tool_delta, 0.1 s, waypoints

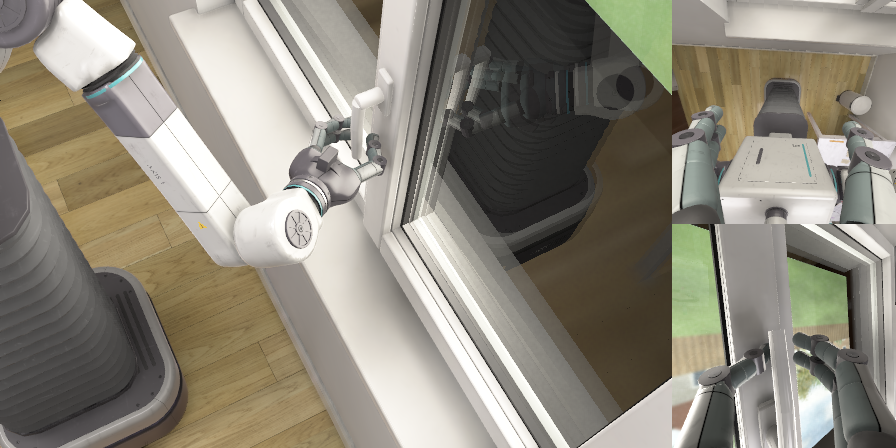R 48 851 617, 45 32 84, -88 -4 48, 18, tips 0 -17 145, 12 17 146, -12 17 146. L -366 589 807, 0 100 0, 45 0 -89, 126, tips 0 75 145, 12 -74 147, -12 -74 147. Camera 2173, 1 87 49, 100 -2 0

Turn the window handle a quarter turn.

R500500501500500499493t500505499i500495499m500495499 L500500500500500500500
